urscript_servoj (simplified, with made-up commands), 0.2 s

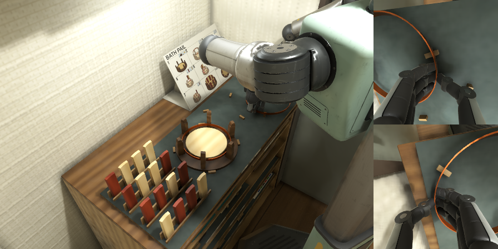R joints 81 30 -126 67 -49 7 22, 585 -286 40, 0 1 -100, -35 94 1, 0, tips 0 -9 142, 23 8 145, 0 5 145, -23 8 146. L joints 74 0 -116 70 -47 -7 91, 512 -87 40, 8 -21 -98, -34 91 -22, 0, tips 0 9 143, 23 -7 146, 0 -5 145, -23 -7 146. Torso joints 931. Base. Camera -314 628 951, 67 -29 -68, -44 -90 -5
right: servoj([1.4181, 0.5162, -2.2017, 1.1715, -0.8524, 0.1290, 0.3890])
right: rq_move(255)
right: set_thumb([0.000, -0.009, 0.142])
right: set_index([0.023, 0.008, 0.145])
right: set_middle([0.000, 0.005, 0.145])
right: set_ring([-0.023, 0.008, 0.146])
left: servoj([1.2917, 0.0000, -2.0294, 1.2142, -0.8233, -0.1178, 1.5823])
left: rq_move(255)
left: set_thumb([0.000, 0.009, 0.143])
left: set_index([0.023, -0.007, 0.146])
left: set_middle([0.000, -0.005, 0.145])
left: set_ring([-0.023, -0.007, 0.146])
set_torso([0.931])
set_base([0.000, 0.000, 0.0000])

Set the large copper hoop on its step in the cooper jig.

right: servoj([1.4275, 0.5207, -2.1992, 1.1832, -0.8610, 0.1245, 0.3943])
right: set_thumb([0.000, 0.014, 0.129])
right: set_index([0.023, -0.003, 0.140])
right: set_middle([0.000, -0.010, 0.138])
right: set_ring([-0.023, -0.009, 0.138])
left: servoj([1.2994, 0.0020, -2.0224, 1.2251, -0.8340, -0.1185, 1.5897])
left: set_thumb([0.000, -0.017, 0.127])
left: set_index([0.023, 0.010, 0.138])
left: set_middle([0.000, 0.008, 0.139])
left: set_ring([-0.023, 0.010, 0.138])
set_base([0.000, 0.000, -0.0001])
